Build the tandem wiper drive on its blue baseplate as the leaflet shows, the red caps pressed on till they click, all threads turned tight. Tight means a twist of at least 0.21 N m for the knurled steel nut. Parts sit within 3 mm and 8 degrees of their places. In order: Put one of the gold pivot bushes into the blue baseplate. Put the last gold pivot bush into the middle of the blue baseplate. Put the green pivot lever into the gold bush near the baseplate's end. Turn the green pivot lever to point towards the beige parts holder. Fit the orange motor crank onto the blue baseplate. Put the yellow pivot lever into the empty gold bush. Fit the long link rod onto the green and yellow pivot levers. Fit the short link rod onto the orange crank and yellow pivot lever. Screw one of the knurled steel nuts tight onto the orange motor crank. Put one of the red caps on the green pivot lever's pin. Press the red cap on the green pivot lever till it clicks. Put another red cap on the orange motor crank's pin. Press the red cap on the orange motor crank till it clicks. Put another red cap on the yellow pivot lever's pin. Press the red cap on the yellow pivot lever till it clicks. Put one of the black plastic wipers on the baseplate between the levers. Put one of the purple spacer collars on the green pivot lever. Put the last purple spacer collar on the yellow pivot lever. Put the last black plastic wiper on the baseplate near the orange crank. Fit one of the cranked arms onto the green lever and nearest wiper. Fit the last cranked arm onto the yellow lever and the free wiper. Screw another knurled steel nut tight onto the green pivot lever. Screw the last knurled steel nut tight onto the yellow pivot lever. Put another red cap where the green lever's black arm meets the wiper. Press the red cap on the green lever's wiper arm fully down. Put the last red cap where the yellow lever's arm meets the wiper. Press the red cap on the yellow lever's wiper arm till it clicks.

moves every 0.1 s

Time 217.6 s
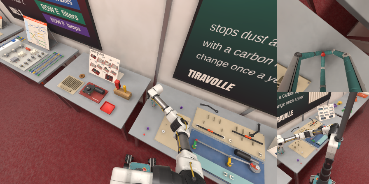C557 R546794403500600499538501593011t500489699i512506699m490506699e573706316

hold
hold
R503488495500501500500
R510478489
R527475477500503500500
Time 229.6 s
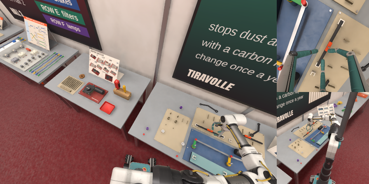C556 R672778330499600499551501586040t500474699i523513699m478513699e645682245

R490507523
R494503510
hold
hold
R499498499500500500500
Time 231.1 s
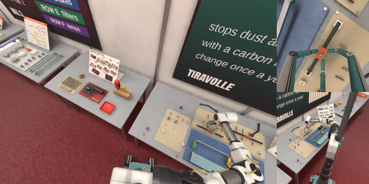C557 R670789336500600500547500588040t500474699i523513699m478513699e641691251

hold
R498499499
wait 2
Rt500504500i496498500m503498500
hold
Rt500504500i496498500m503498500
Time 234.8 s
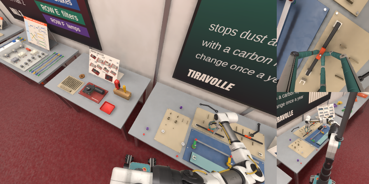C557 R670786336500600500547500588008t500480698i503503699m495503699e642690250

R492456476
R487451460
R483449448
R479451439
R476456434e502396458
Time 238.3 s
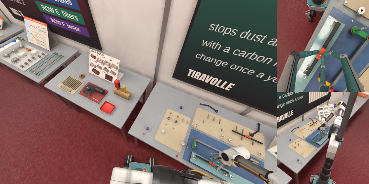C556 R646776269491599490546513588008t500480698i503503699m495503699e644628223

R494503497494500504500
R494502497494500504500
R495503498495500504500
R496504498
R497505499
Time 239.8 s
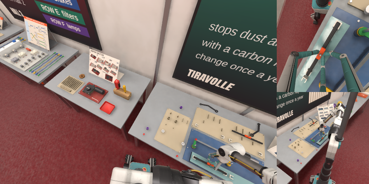C556 R644780267488597480546523586008t500479698i503503699m495503699e646636225

R499500499503500498500
R498500497506500497500
R497500495510500494500
R496500494513500493500
R496500494513500493500
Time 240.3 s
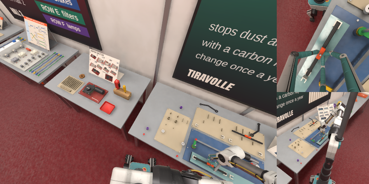C556 R644781267494599489547512588008t500479698i504503699m496503698e645631224

R496500495510500495500
R496501497507500497500
R497500498
hold
hold
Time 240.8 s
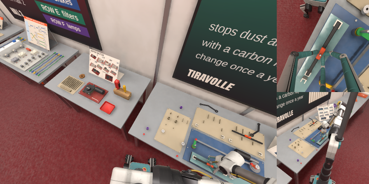C556 R644781267499600499547501588008t500479698i504503699m495503698e644628222

hold
Rt500515496i481489491m517490492
Rt500509498i492495495m507496496
Rt500499500i509505499m491505500
Rt500495501i519510500m483509501
Rt500494501i521510501m482509501
Rt500495501m488506501
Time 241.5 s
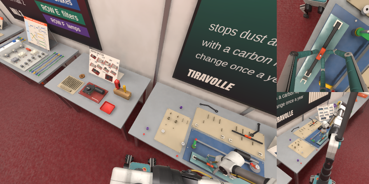C556 R644782267499600499547501588034t500475699i520512699m481511699e644628222

Rt500498500i504502500m496502500
hold
Ri498499500
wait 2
R497487502t500502500i498499500m502499500
R494475507500499500500t500504499i495497499m505497499
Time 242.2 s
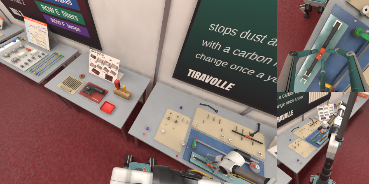C556 R643780267499600499547501588039t500474699i522513699m478513699e643627222

R485469522500496500500t500502500i499499500m501499500
R474471538500492500500t500503499i497498499m503498499
R465478553500488500500t500499501i502501501m499501501
R461484562500486500500i501501501
R458487566500486500500t500499501
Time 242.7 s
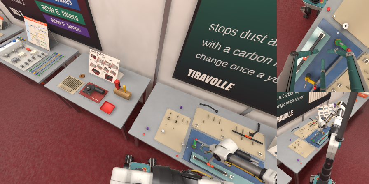C556 R632770286499600499534501594036t500475700i521512700m479512700e644627224

R457488567500486500500
R454489566500485500500
R450492563500485500500
R445495559501485500500
R441498555501485499500e490605536
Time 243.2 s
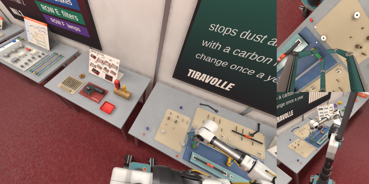C556 R612767312498600499513502599036t500476700i521512700m479512700e649662232

R436501549501484499500
R431504543501484499500
R427508535500484499500
R424512529500485499500
R423515523501485499500
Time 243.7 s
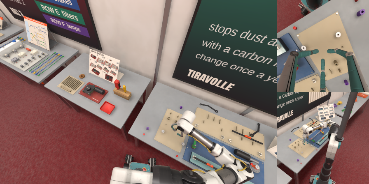C556 R583771329500600499490501600036t500476700i521512700m479512700e637699253

R422517518501485500500
R422517515501485500500
R422518514501485500500
R422518514501486500500
R423518514501486500500
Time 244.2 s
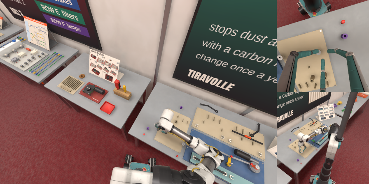C557 R551779336500600499469501595036t500476700i521512700m479512700e618718272

R426517513501486500500
R431516512501487500500
R445512509501490500500
R460509506501493500500
R478504503500496501500
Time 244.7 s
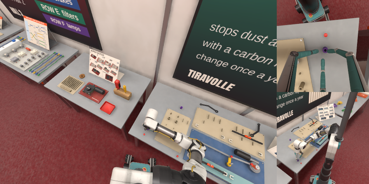C557 R528785340501600500455500589036t500476700i521512700m479512700e600726284

R490502501
hold
hold
R499499499501500500500
hold
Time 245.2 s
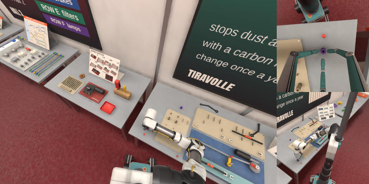C557 R527785340500600500454500589036t500476700i521512700m479512700e598726285

hold
hold
R497507498
R496515497e500502499
R496520497
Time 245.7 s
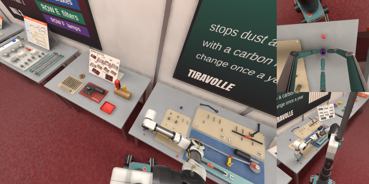C557 R526787340500600500454500589036t500476700i521512700m479512700e598727285

R498519498500500499500
R499513499
hold
hold
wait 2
Rt500505500i495497500m505497500
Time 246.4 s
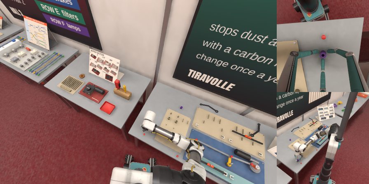C557 R526792340500600500454500589036t500476700i521512700m479512700e597728284

hold
Rt500506500i495497500m505497500
Rt500505500i495497500m505497500
Rt500505500i495497500m505497500
Rt500506500i495497500m505497500
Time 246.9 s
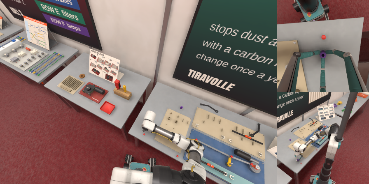C557 R526792340500600500454500589020t500484700i514508700m486508700e597728284

Rt500503499i496497498m504498498
Rt500507497i490494496m510495496
Rt500511495i485491493m515492493
hold
Rm514492495
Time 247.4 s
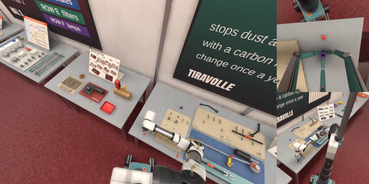C557 R526792340500600500454500589018t500485699i514508700m487508699e598728284

hold
hold
R503488498
R510478495500502500500
R528472490499505500500
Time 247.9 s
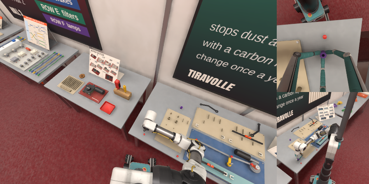C557 R528788339500600500455500589018t500485699i514508699m487508699e599727284

R547473483499508500500
R561476478498511500500
R567477475498512500500
R569477475498513500500
R569478475498513500500
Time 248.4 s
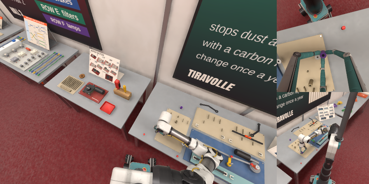C557 R554778330499600498470502595018t500485699i514508699m487507699e618719271

R570479475498513500500
R570480475498513499500
R571482475498513500500t500509497m514493494
R571484474498513500500e544439452
R572485474497513500500e540432453
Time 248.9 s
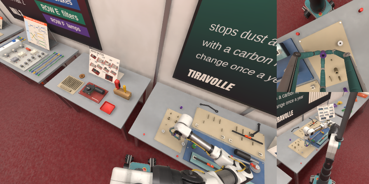C557 R584771320498600496489504599018t500485699i514508699m487507699e637701251

R572487474497513500500
R572488475498513500500i485492494m514494495
R571490475498513500500
R568490476499513500500
R562491478499511500500
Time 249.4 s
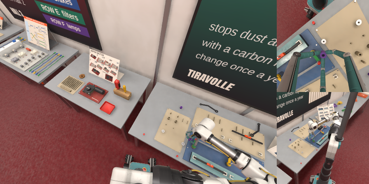C556 R613768309497600493508507599018t500485699i514508699m487508699e648670235

R549494483499509500500
R533498487499506500500
R517500493
R507500496
hold
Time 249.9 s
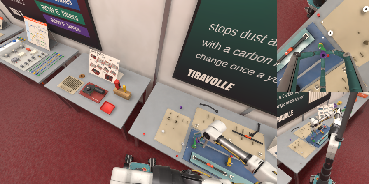C556 R625767306496600492514508599018t500485699i514508699m487508699e649655231

hold
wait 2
R498500498501500500500
R497501495502500500500
R496502493
R496501492502500500500
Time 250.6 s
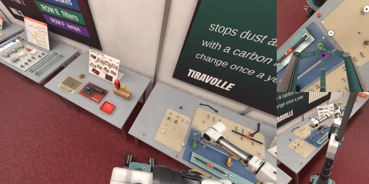C556 R624768304496600494514507599018t500485699i514508699m487508699e649653230

R496501493502500500500
R496501493503500501500
R495502493i484492494m513494496
R496502492502501500500
R496502493502500500500
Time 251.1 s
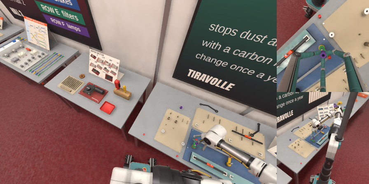C556 R623769302495600497515504599018t500486699i514508699m487508699e649648229

R496502494502500500500
R497504495502500500500
R498505497
R499506498t500509498m514493495
R498506499
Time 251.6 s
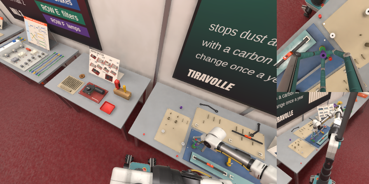C556 R623771301496600499515501599018t500486699i513508699m487508699e648646229

R498506499
R498506499
R499506499
R499506499
R499506499
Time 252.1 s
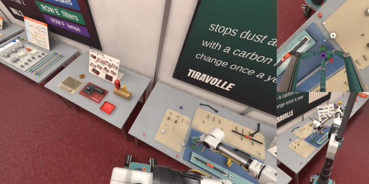C556 R623774300496600499515502599018t500486699i513508699m487508699e649649229

R498506499
R498506499
R498506499
R499506499
R499506499
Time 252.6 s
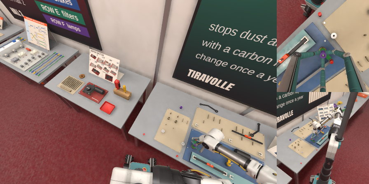C556 R622777300496600499515502599018t500485699i513508699m487508699e649651230

R499506499
R499506499
R498506499
R498506499
R498506499
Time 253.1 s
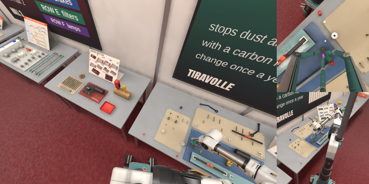C556 R622780300496600499515501599018t500485699i513508699m487508699e649654230

R499506499i483491493m515494495
hold
hold
hold
Rt500507498i488493495m511496496
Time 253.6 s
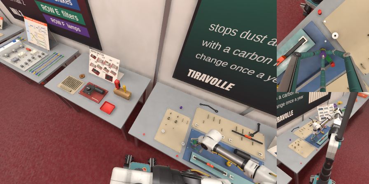C556 R622782300496600499515501599018t500485699i513508699m487508699e649655230

Rt500502500i496498499m504499499
Rt500499500i501500500m499500500
Rt500499500i501501500m499501500
Rt500498500i501501500m498501500
Rt500498500i501501500m498501500
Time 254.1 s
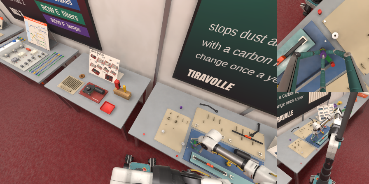C556 R622782300496600499515501599023t500483700i516509700m485509699e649655230

Rt500494500i504503500m495503500
Rt500493500i505503500m495503500
Rt500495500
Rm498501500
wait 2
R499486500
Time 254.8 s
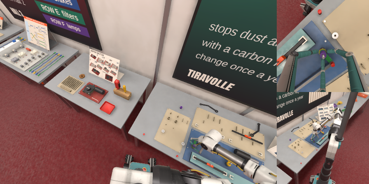C556 R622782300496600499515501599036t500476700i521512700m479512699e649655230

R498472500
R498458504
R497454511500501500500
R496465532500504500500
R495481552500507499500
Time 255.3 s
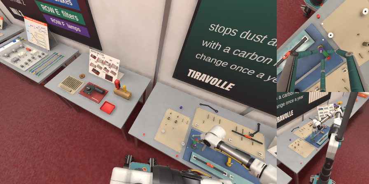C556 R622768304496600500516501599036t500476700i521512700m479512699e649648229

R494497568500509499500
R494504575500510499500e489603540
R493508578500510499500e480596552
R492509579500510498500
R492511578500510498500
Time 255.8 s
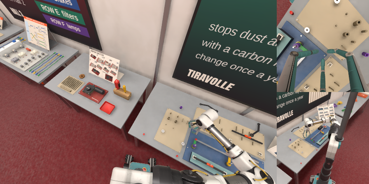C556 R620769335496600500529501596036t500476700i521512700m479512699e643687246

R492513578500510498500
R492515577501510498500
R492518576501509498500
R493520576501509497500
R494521575501509497500
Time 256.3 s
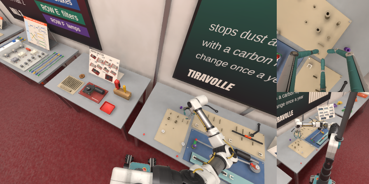C557 R617776367497600499543502590036t500476700i521512700m479512699e627704276

R494521572501509497500
R495519566501509498500
R497515552501507498500
R499510538502505498500
R500506520
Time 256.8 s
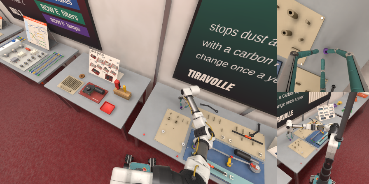C557 R616784393498600499552502585036t500476700i521512700m479512699e606703302

R501502508
hold
hold
hold
hold
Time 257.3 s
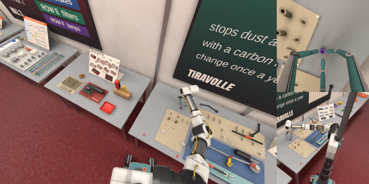C557 R616785395499600500553500585036t500476700i521512700m479512699e604702304

hold
hold
R499498498
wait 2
R497506497500501499500
R496514496
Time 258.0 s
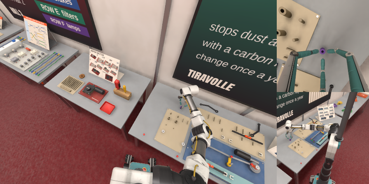C557 R616786395500600500554500584036t500476700i521512700m479512699e604702304

R495520496
R497518497
R498512498
hold
hold
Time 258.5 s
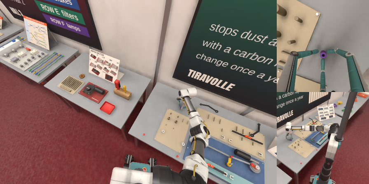C557 R615792395500600500554500584036t500476700i521512700m479512699e602705304

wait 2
Rt500505500i495497500m504498500
hold
Rt500505500i495497500m504498500
Rt500505500i495497500m504498500
Rt500505500i495497500m504498500
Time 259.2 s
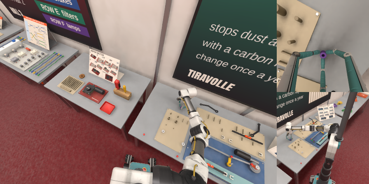C557 R615793395500600500554500584023t500482700i515509700m484510699e602705304

Rt500505500i495497500m504497500
Rt500502499i497498498m503498499
Rt500506497i492495496m508495497
Rt500510496i487492494m513493495
Rt500511496i486491494m514492494
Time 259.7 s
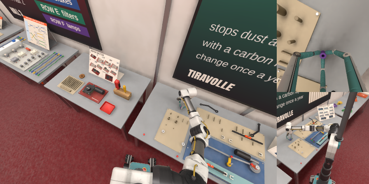C557 R616793395500600500554500584019t500485699i513508699m486509699e602705304

hold
Rt500510497i486492495m513492495
hold
hold
R501487494e509496498
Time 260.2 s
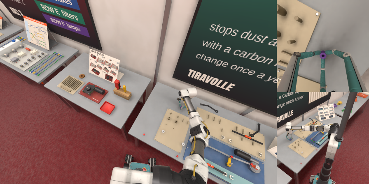C557 R615792395500600500554500584018t500485699i513507699m486508699e602705304

R505478488499501500500e518495489
R516473471499503500500e535499472
R525476454499504500500e544502457
R533479441499505500500
R536479436499506500500
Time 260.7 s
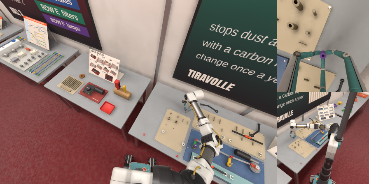C557 R625783379501600500558500582018t500485699i513507699m486508699e617705290

R536480434498506501500
R536480434498506501500
R537480434498506501500
R537481434498506500500
R537482434498507500500e534469442
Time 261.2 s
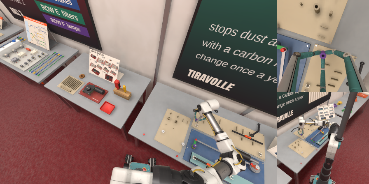C557 R640776352501600498565501576018t500485699i513507699m486508699e634700264

R537483434498507501500
R538485433498506501500
R538486433498506501500i485493495
R537487433498506501500
R537488433498506501500
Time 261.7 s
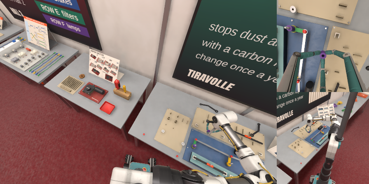C556 R656771324499600496572504569018t500485699i512508699m486508699e646680240

R537490433498506501500
R538491433498507500500
R538492433499507500500
R538493433499507500500e495434490
R539493432499506501500e493449492
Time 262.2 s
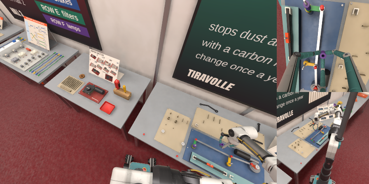C556 R673768296498600494578505562018t500485699i512508699m486508699e648644230

R538494432499506501500m514493495e493464491
R537494435499506500500e493472491
R533496440499506500500e495483492
R526497453499505500500e498493495
R518499466
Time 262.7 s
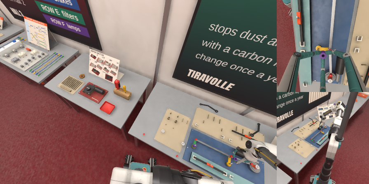C556 R687767272497600493583506555018t500485699i512508699m486508699e645630227

R510499481499502500500
hold
hold
R498499499
hold
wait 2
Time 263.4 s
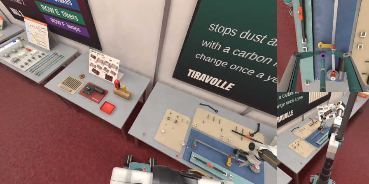C556 R689767269497600492584507554018t500485699i512508699m486508699e644629226

hold
R498499501
Rt500509498i486492495m515494495
hold
hold
R498498499
